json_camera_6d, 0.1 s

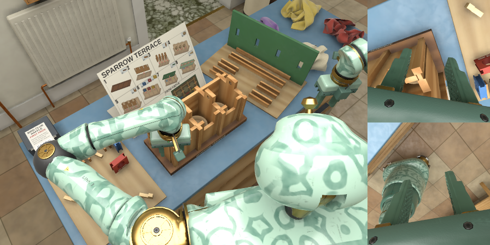R 458 -62 929, 0 55 84, 99 -11 7, 44. L -38 90 890, 0 55 84, -100 8 -5, 46. Base. Camera 1005, 0 -55 -83
{"right": {"position": [0.458, -0.062, 0.929], "rotation": [-0.134, -0.830, 0.542, 0.991, -0.113, 0.073], "gripper": 0.044}, "left": {"position": [-0.038, 0.090, 0.890], "rotation": [0.095, 0.834, -0.543, -0.995, 0.081, -0.049], "gripper": 0.046}, "base": [0.000, 0.000, 0.000]}

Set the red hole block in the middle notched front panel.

{"right": {"position": [0.457, -0.062, 0.929], "rotation": [-0.133, -0.830, 0.541, 0.991, -0.112, 0.071], "gripper": 0.044}, "left": {"position": [-0.056, 0.102, 0.890], "rotation": [0.349, 0.780, -0.520, -0.937, 0.292, -0.192], "gripper": 0.046}, "base": [0.000, 0.000, 0.000]}
